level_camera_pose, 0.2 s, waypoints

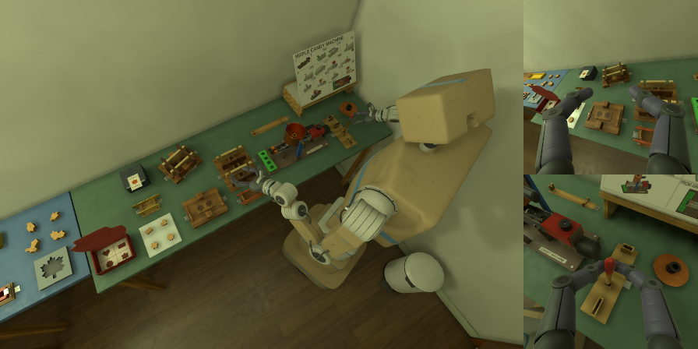R 513 1141 926, -63 64 43, 56 -1 83, 8, tips 0 -14 145, 0 10 146. L -86 940 474, -75 37 54, 65 28 71, 51, tips 0 34 145, 0 -33 146. Base. Camera 1303, 1 89 45, 100 -1 0
R628785482437564543556499583008t500500500i500500500 L479735368425537554565528571051t500500500i500500500 B500500500

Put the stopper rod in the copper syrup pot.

R628785481436564543556500583000t500529483i500458468 L479735368425537555566527570052
